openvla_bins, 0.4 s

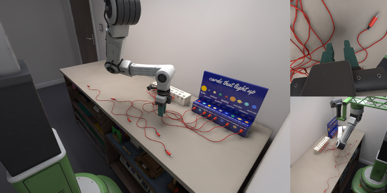R 94 92 842, 0 87 50, -45 44 -78, 25. Base. Camera 576, 0 -87 -50

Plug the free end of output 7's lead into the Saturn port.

114 151 92 128 178 156 67 128 128 128
